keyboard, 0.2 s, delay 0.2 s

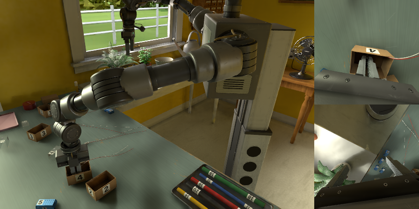R -161 313 1319, 0 100 0, -10 0 -100, 110. L -307 634 632, 0 100 0, 93 0 36, 8. Base. Camera 654, 0 46 89, 100 -1 0

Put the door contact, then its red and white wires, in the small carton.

L> d1 w2 q24 x7
